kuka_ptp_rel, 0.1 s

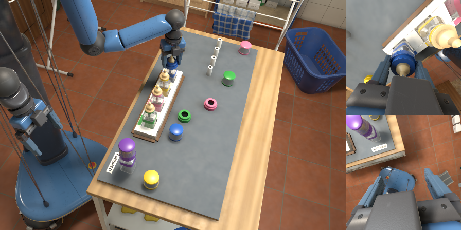R joints -29 -5 138 0 -114 0, 375 -54 1110, 28 16 -95, 48 -88 0, 94. L joints 66 2 107 0 -109 -85, 224 548 978, 0 1 -100, -31 -95 -1, 55. Torso joints 831. Base. Camera 985 -130 1950, -44 42 -80, 62 79 7

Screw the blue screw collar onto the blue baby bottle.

L: PTP_REL {A1 -0.02, A2 0.13, A3 -0.18, A4 -0.15, A5 -0.23, A6 -11.19}
L: GRIP(43.3)
